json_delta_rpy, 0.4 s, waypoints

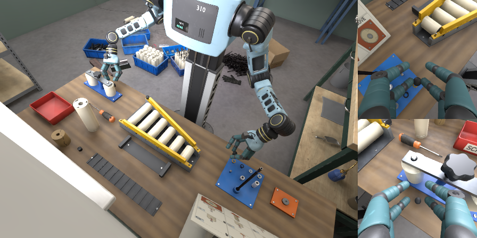R 284 -389 830, 57 34 -75, 50 -87 -1, 30, tips 19 -23 131, 19 23 131, -19 23 131, -19 -23 131. L 321 389 868, 40 -41 -82, -72 -70 0, 30, tips 19 23 131, 19 -23 131, -19 -14 130, -19 14 131. Base. Camera 767 350 1555, -53 -29 -80, -56 83 7

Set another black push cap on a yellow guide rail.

{"right": {"position": {"x": -0.5, "y": 0.7, "z": 0.4}, "grip": 0.27, "thumb": {"thumb_x": 0.0, "thumb_y": -0.5, "thumb_z": -0.1}, "index": {"index_x": 0.0, "index_y": 0.1, "index_z": -0.1}, "middle": {"middle_x": 0.0, "middle_y": 0.1, "middle_z": -0.1}, "ring": {"ring_x": 0.0, "ring_y": -0.1, "ring_z": -0.1}}, "left": {"position": {"x": 67.4, "y": -80.5, "z": 7.8}, "rotation": {"roll": -0.1, "pitch": 0.0, "yaw": -20.9}, "grip": 0.26, "index": {"index_x": 0.0, "index_y": -0.1, "index_z": 0.0}, "middle": {"middle_x": 0.0, "middle_y": 14.5, "middle_z": -6.5}, "ring": {"ring_x": 0.0, "ring_y": -15.1, "ring_z": -5.9}}, "base": {"forward": -0.1, "left": 0.2, "turn_left": 0.0}}
